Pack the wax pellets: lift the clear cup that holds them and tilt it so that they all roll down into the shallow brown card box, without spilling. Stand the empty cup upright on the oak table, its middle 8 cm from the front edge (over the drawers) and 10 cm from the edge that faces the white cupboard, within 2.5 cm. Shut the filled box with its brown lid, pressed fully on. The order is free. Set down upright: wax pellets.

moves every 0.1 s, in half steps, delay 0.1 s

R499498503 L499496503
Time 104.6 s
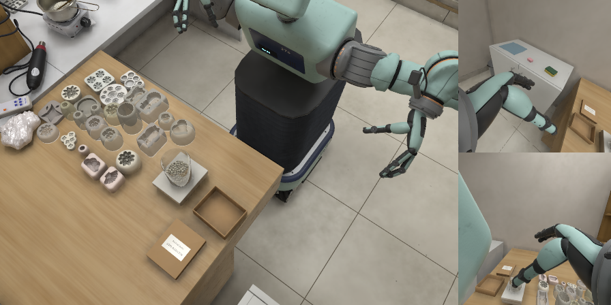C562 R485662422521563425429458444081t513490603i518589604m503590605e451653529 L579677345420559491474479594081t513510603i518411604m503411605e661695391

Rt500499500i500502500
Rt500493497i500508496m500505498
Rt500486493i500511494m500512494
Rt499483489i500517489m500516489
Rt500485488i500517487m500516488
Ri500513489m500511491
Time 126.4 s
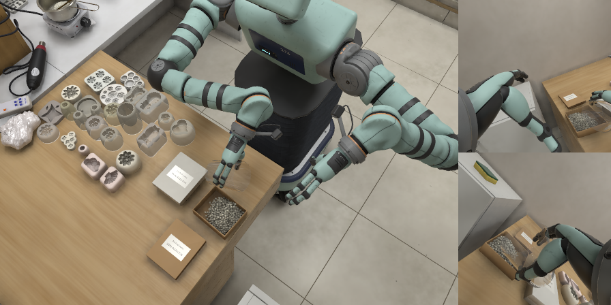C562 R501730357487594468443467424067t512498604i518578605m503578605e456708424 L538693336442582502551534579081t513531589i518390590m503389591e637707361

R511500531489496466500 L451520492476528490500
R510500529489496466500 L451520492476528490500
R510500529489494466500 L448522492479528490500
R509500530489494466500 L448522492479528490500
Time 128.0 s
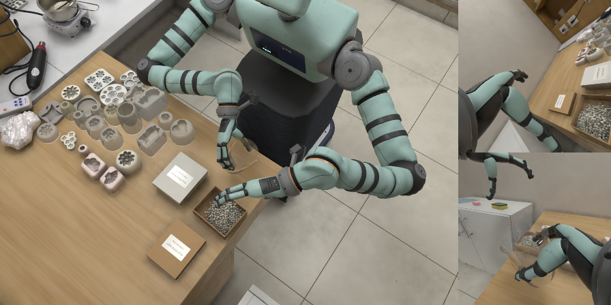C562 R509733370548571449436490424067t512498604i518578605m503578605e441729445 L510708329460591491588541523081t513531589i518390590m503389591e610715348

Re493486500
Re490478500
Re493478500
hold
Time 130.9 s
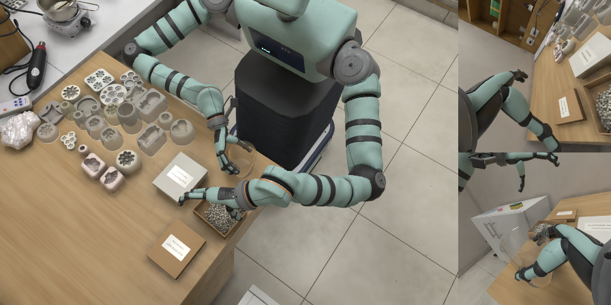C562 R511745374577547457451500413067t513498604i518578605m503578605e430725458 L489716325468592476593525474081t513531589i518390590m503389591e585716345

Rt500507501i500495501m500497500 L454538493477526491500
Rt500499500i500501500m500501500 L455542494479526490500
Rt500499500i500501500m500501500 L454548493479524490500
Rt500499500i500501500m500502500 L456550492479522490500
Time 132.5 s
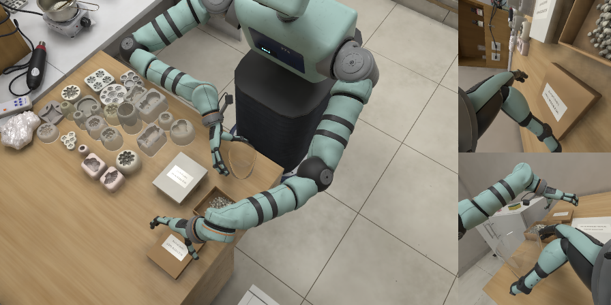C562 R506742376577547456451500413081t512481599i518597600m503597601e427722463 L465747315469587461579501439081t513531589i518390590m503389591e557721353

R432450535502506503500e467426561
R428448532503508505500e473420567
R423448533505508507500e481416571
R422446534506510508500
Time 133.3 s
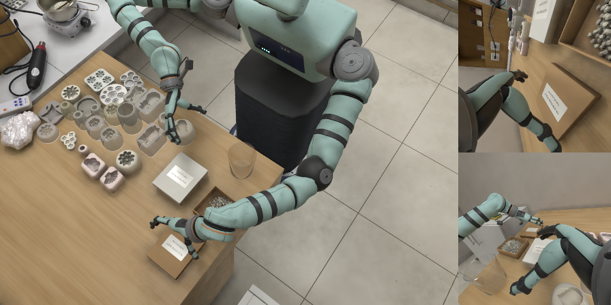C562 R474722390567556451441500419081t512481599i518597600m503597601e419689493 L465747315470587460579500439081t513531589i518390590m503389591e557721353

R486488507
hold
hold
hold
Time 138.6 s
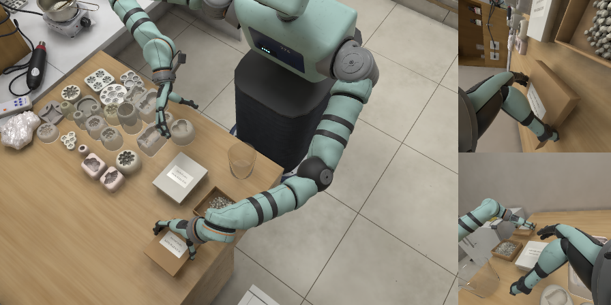C562 R470720392565557450439500421081t512481599i518597600m503597601e420686497 L466748314470586460580500439081t513518599i518403599m503403600e557722353

hold
Lt500495502m500504502
hold
L504496502
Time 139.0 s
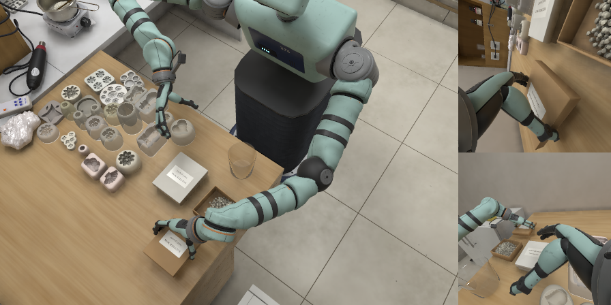C562 R470720392565557450439500421081t512481599i518597600m503597601e420686497 L466747314470586460580500439081t513518599i518403599m503403600e557721353

L506494505500496500500
L508492509502490499500
L513490513502480499500
L520486515503474498500
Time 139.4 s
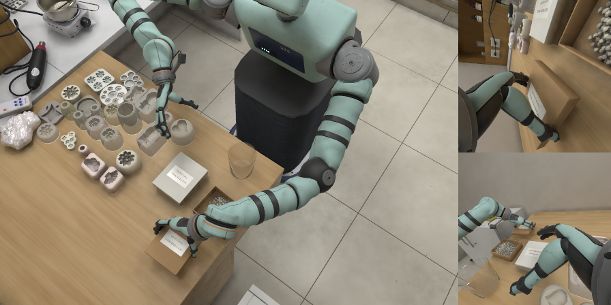C562 R470720392565557450439500421081t512481599i518597600m503597601e420686497 L467747315472587459583500444081t513518599i518403599m504403601e559722353

L522486519503470498500
L522486519503466498500
L524486520503466498500
L524484520505466497500
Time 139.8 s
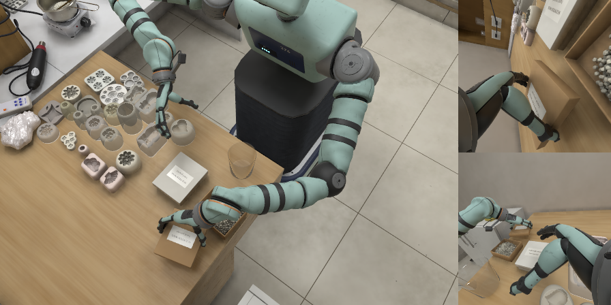C562 R470720392565557450439500421081t512481599i518597600m503597601e420686497 L472744319484588455594499466081t513518599i518403599m504403601e565724351

L522486519506466498500
L522488519503466498500
L524492520503466498500
L522496519505464497500t499496502m500503501
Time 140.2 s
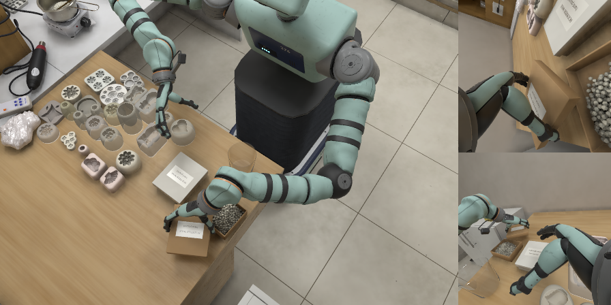C562 R470720392565557450439500421081t512481599i518597600m503597601e420686497 L477742323498590455600498491081t513518599i518403599m504403601e569723349

L522498519505464497500
L522498519505466497500
L522498519505466497500
L524498520503466498500
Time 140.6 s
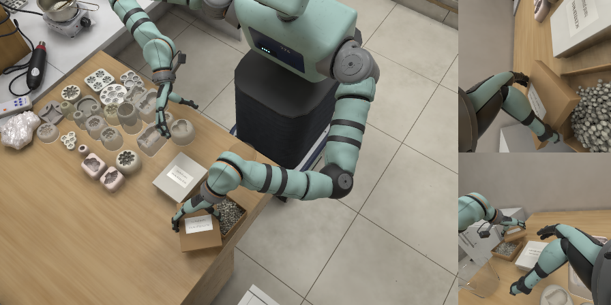C562 R470720392565557450439500421081t512481599i518597600m503597601e420686497 L482742327511591460598496518081t513519598i518404599m504404601e570723349

L524498520503466498500
L522498519505466497500
L522498519505466497500
L524496517505466497500
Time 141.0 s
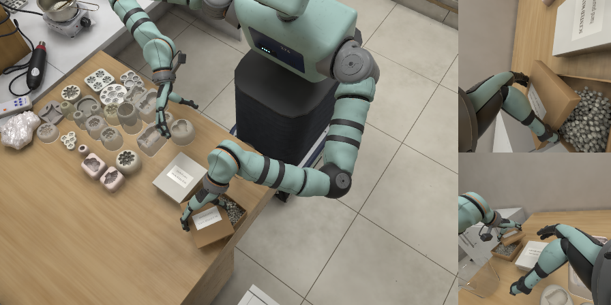C562 R470720392565557450439500421081t512481599i518597600m503597601e420686497 L487743331522592467590493542081t513520598i518404599m504404601e569723350

L524496517505466497500
L522498519504464495500
L521498517502466496500
L519498514503470498500
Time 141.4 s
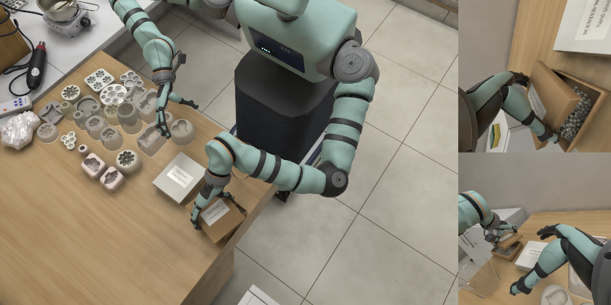C562 R470720392565557450439500421081t512481599i518597600m503597601e420686497 L492743335532592477576489564081t513520598i518404599m504404601e566722350

L515498511503478498500
L511498509502486499500
hold
L504496502
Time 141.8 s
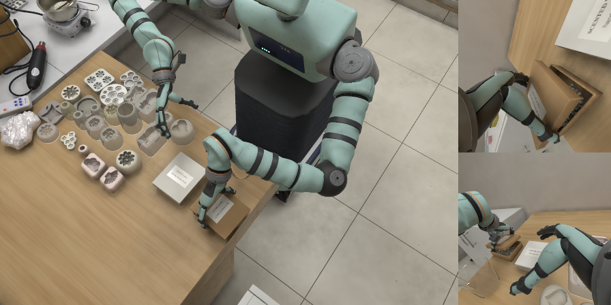C562 R470720392565557450439500421081t512481599i518597600m503597601e420686497 L495743337536592483566488575081t513520598i518404599m504404601e565720350

hold
hold
L501500502
L501504502499500498500
L501508502
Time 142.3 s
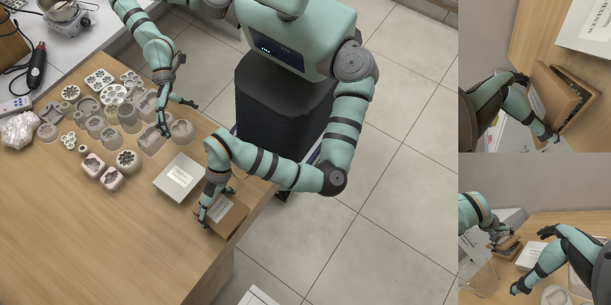C562 R470720392565557450439500421081t512481599i518597600m503597601e420686497 L495744337536592483566488575081t513520598i518404599m504404601e565720350

L501512502498500497500
L501512504
L500508507499498498500t501494502i500506503m499503501
L501502509
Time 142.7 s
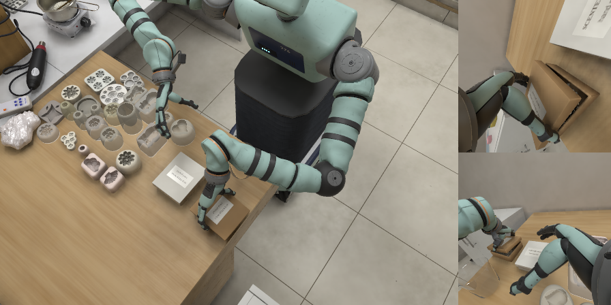C562 R470720392565557450439500421081t512481599i518597600m503597601e420686496 L495747337538591482565487575081t513520598i518404599m504404601e565722350

L502500511
L502498511
L502500511497500499500
L502500511
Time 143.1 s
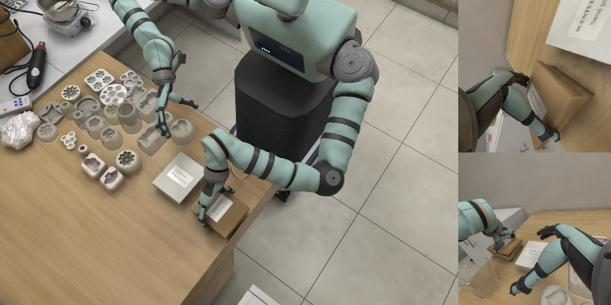C562 R470720392565557450439500421081t512481599i518597600m503597601e420686497 L494748339538591482565487575081t514519599i518403599m503404601e564722351

L501502509496500501500
L502502506493500500500
L503502508490500500500
L503504508488500501500t498495502i500508503m501503501
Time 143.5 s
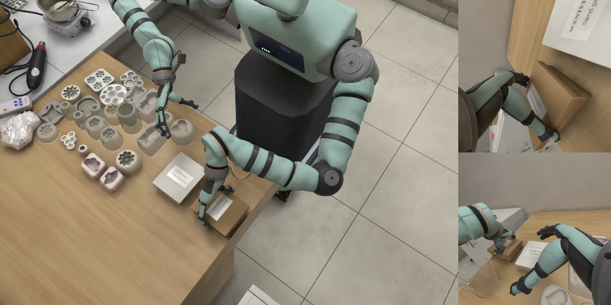C562 R470720392565557450439500421081t512481599i518597600m503597601e420686497 L494749340539590478565491576081t514519599i518403599m503404601e564723351

L502504506487500502500
L502506506486500500500
L502506506487500499500
L502508503493500500500
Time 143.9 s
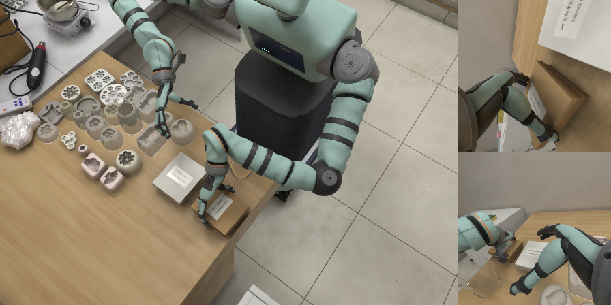C562 R470720392565557450439500421081t512481599i518597600m503597601e420686497 L494751341538587469565499576081t513519598i518403599m504404601e563724352

L504508502
L504508502
R502498499 L503510501
L503510501
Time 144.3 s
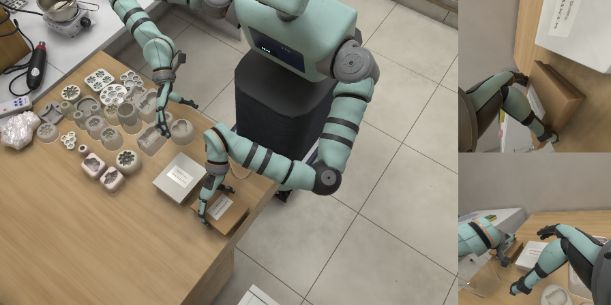C562 R470720392565557450439500421081t512481599i518597600m503597601e420686496 L494752341538586467565501576081t511519598i517403599m503403601e563726352

Lt502495502
hold
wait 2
L503504501t504495502m500503501
L503498501
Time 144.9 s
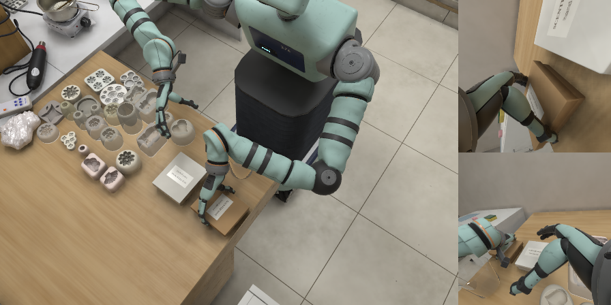C562 R470720392565557450439500421081t512481599i518597600m503597601e420686496 L494752342538586466565501576081t511519598i516403599m503403601e563726352

L504494499
L503488501
L503484501499500498500
L504486502
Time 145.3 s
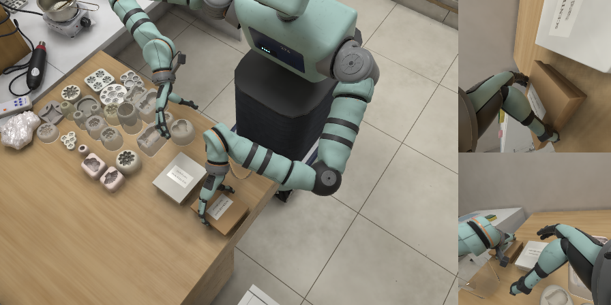C562 R470720391565557450439500421081t512481599i518597600m503597601e420686496 L494752341538586467565501576081t514519598i517403599m503404601e563725352

L504488502t498495502m499503500
hold
hold
hold
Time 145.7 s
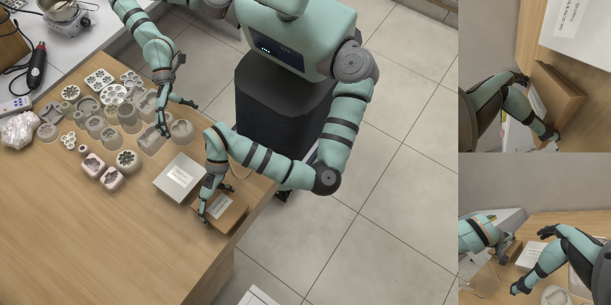C562 R470720392565557450439500421081t512481599i518597600m503597601e420686496 L494750341538586466565501576081t514519598i517403599m503404601e563724352

hold
L502498503
L502500503
L501504502
L503506501
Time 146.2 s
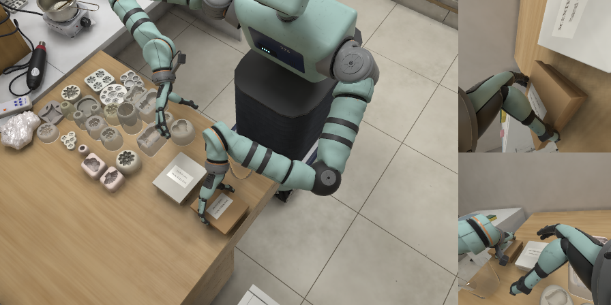C562 R470720392565557450439500421081t512481599i518597600m503597601e420686496 L494750341538586467565501576081t514519598i517403599m503404601e563725352

L504504502
L502502503t499496502i501505503m500502501
Lt500499501i500502501m500501500
Lt501500500i501500500m500499500
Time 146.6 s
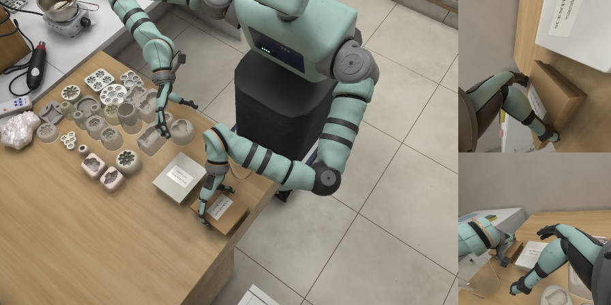C562 R470720392565557450439500421081t512481599i518597600m503597601e420686496 L494752341538586466565501576081t513519598i517403599m503404601e563725352

Lt499501499i500500499m500499499
L503500501t504502498i501499498m500498498
Lt501503498i501498498m500497497
Lt500506496i501494496m500493495
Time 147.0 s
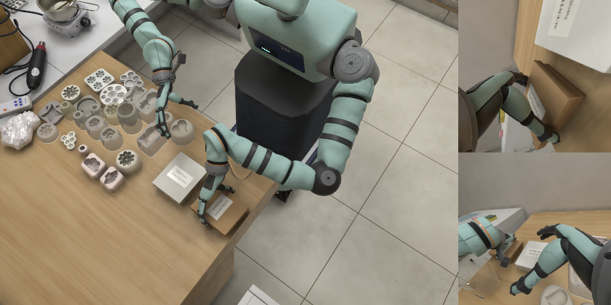C562 R470720392565557450439500421081t512481599i518597600m503597601e420686496 L494752341538586467565501576081t513521598i517401598m503402600e563726352

Lt498507494i500491495m500492495
Lt498506494i500494496m500493496
Lt499503497
hold
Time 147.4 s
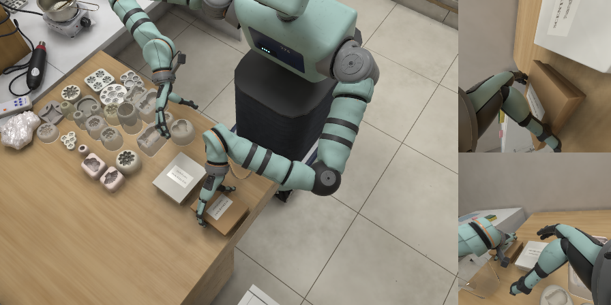C562 R470720392565557450439500421081t512481599i518597600m503597601e420686496 L494752341539586467565501576081t513528592i518393593m503395595e563726352

Lt500499501
hold
L502496503
L502492503
L504482502
L504468499
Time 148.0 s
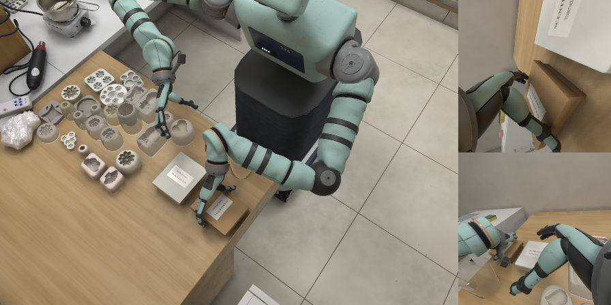C562 R470720392565557450439500421081t512481599i518597600m503597601e420686496 L494751341539586466565501576081t512528592i518393592m503393594e563725352

L511450498
L518436495e510442476
L533430485e528410466
L546428476e546402468
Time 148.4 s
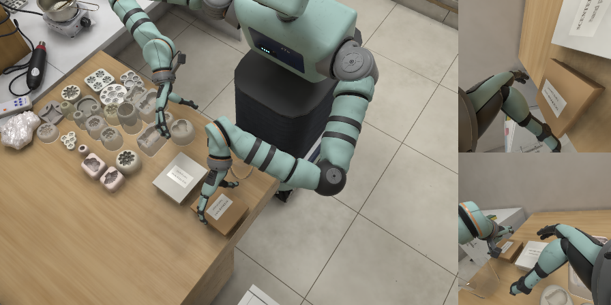C562 R470720392565557450439500421081t512481599i518597600m503597601e420686496 L497741340538586466565501576081t512528592i518393592m503393594e564718349

L554430473e553426478
L554438476
L540454480
L524470486
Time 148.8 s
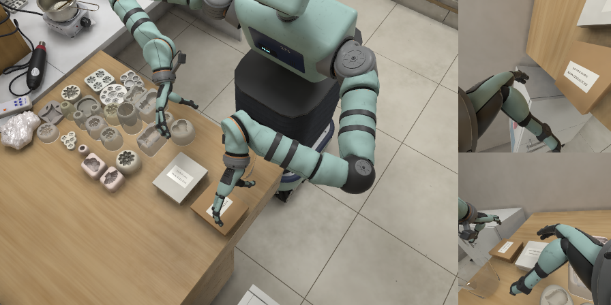C562 R470720392565557450439500421081t512481599i518597600m503597601e420686496 L508727334538586466565501576081t512528592i518393592m503393594e575701344

L513484494
hold
hold
L502496503
hold
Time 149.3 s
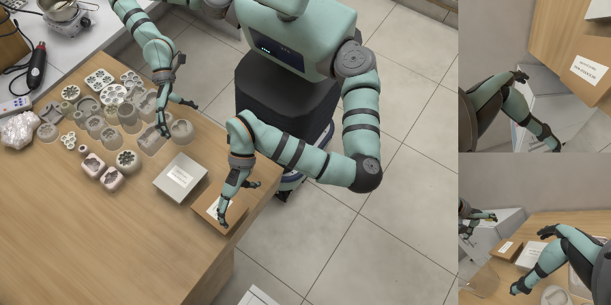C562 R470720392565557450439500421081t512481599i518597600m503597601e420686496 L510725333538586467565501576081t512528592i518393592m503393594e579699343

hold
hold
hold
hold
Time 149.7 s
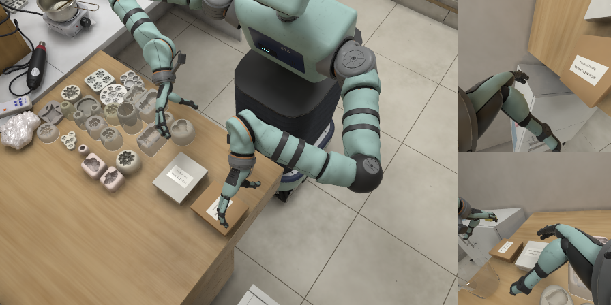C562 R470720392565557450439500421081t512481599i518597600m503597601e420686496 L510725333539586467565501576081t512528592i518393592m503393594e579699343

hold
hold
hold
hold
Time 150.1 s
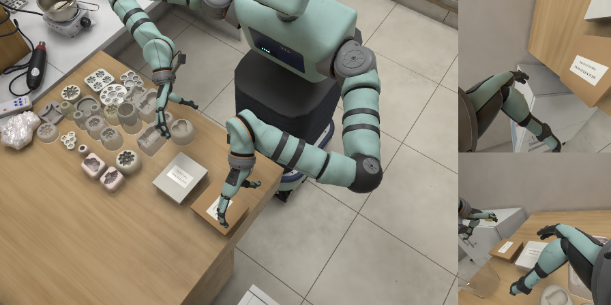C562 R470720392565557450439500421081t512481599i518597600m503597601e420686496 L510725333539586467565501576081t512528592i518393592m503393594e579699343

hold
hold
hold
hold
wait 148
done
